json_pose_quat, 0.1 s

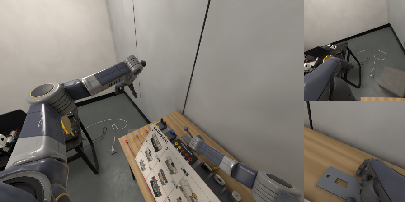R 638 -172 9, 23 22 -95, 70 -72 0, 37, tips 15 12 113, 15 83 114, 6 44 74, -10 40 66, -22 39 60. L 635 285 384, 13 -8 -99, -36 -93 3, 96, tips 15 12 123, 21 -106 124, 4 -106 125, -13 -107 122, -28 -104 102. Base. Camera 117 20 756, 78 18 -61, 22 -98 0
{"right": {"position": [0.638, -0.172, 0.009], "rotation": [0.061, -0.914, -0.372, -0.148], "gripper": 0.037, "thumb": [0.015, 0.012, 0.113], "index": [0.015, 0.083, 0.114], "middle": [0.006, 0.044, 0.074], "ring": [-0.010, 0.040, 0.066], "little": [-0.022, 0.039, 0.060]}, "left": {"position": [0.635, 0.285, 0.384], "rotation": [0.028, 0.980, -0.182, 0.074], "gripper": 0.096, "thumb": [0.015, 0.012, 0.123], "index": [0.021, -0.106, 0.124], "middle": [0.004, -0.106, 0.125], "ring": [-0.013, -0.107, 0.122], "little": [-0.028, -0.104, 0.102]}, "base": [0.000, 0.000, 0.000]}

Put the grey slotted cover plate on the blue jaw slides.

{"right": {"position": [0.637, -0.169, 0.002], "rotation": [0.058, -0.914, -0.372, -0.148], "gripper": 0.043, "thumb": [0.014, 0.005, 0.115], "ring": [-0.010, 0.040, 0.065]}, "left": {"position": [0.636, 0.285, 0.383], "rotation": [0.029, 0.980, -0.182, 0.073]}, "base": [0.000, 0.000, 0.001]}
